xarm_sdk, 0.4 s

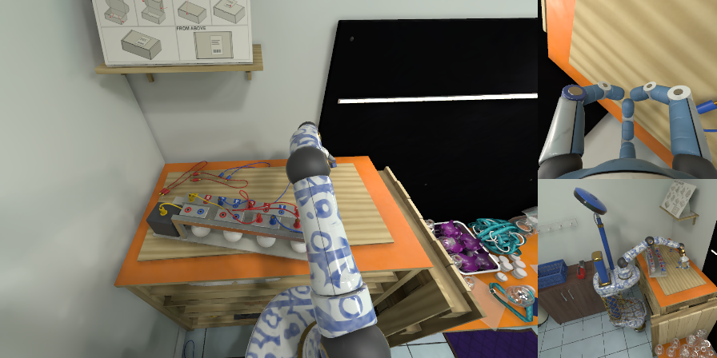R 703 -126 943, 16 -41 -90, -1 91 -42, 9, tips 0 -13 133, 10 7 132, -10 7 133. Base. Head -3 46. Camera 21 147 1597, 70 -3 -72, -5 -100 0
arm.set_servo_cartesian([703.1, -126.1, 942.7, -155.0, 7.8, -175.5])
arm.set_gripper_position(55)
arm.move_thumb(0.0, -13.4, 132.8)
arm.move_index(10.3, 7.0, 132.3)
arm.move_middle(-9.9, 6.8, 132.5)
base.move(0.0, 0.0, 0.0)
head.move(-2.8, 45.7)

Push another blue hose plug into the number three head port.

arm.set_servo_cartesian([683.3, -72.6, 943.7, -173.4, 9.8, -212.9])
arm.set_gripper_position(224)
arm.move_thumb(0.0, -26.6, 133.2)
arm.move_index(21.8, 13.6, 132.4)
arm.move_middle(-22.4, 13.5, 132.6)
head.move(-2.9, 45.7)
